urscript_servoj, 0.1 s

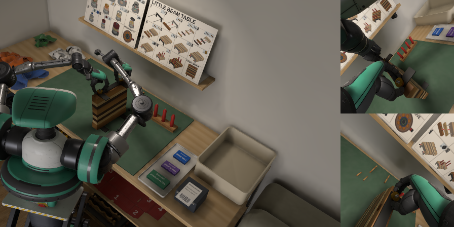R joints 119 26 -93 74 70 -88 70, 651 -130 1085, 0 0 -100, 92 -40 0, 27, tips 14 26 124, 24 68 125, 6 66 125, -9 40 61, -21 40 56. L joints 119 25 -89 92 96 -64 21, 519 -57 1085, 0 0 -100, -66 76 0, 26, tips 16 -27 124, 24 -67 125, 7 -67 125, -10 -40 61, -21 -40 55. Torso joints 210. Base. Camera -799 -521 2232, 74 5 -67, 19 -97 14
servoj([2.0712, 0.4622, -1.6192, 1.2995, 1.2210, -1.5367, 1.2191]) # right
rq_move(185) # right
set_thumb([0.014, 0.026, 0.124]) # right
set_index([0.024, 0.068, 0.125]) # right
set_middle([0.006, 0.066, 0.125]) # right
set_ring([-0.009, 0.040, 0.061]) # right
set_little([-0.021, 0.040, 0.056]) # right
servoj([2.0847, 0.4440, -1.5508, 1.6072, 1.6731, -1.1214, 0.3699]) # left
rq_move(186) # left
set_thumb([0.016, -0.027, 0.124]) # left
set_index([0.024, -0.067, 0.125]) # left
set_middle([0.007, -0.067, 0.125]) # left
set_ring([-0.010, -0.040, 0.061]) # left
set_little([-0.021, -0.040, 0.055]) # left
set_torso([0.210])
set_base([0.000, 0.000, 0.0000])

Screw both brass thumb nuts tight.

servoj([2.0091, 0.6007, -1.5183, 1.3617, 1.3510, -1.3064, 0.6719]) # right
rq_move(180) # right
set_thumb([0.014, 0.025, 0.124]) # right
set_index([0.024, 0.067, 0.125]) # right
set_middle([0.006, 0.068, 0.125]) # right
servoj([2.2367, 0.3557, -1.6774, 1.6595, 1.5001, -1.2453, 1.0362]) # left
rq_move(181) # left
set_thumb([0.016, -0.026, 0.124]) # left
set_index([0.024, -0.068, 0.125]) # left
set_middle([0.007, -0.068, 0.125]) # left
set_torso([0.209])
set_base([0.000, 0.000, -0.0002])
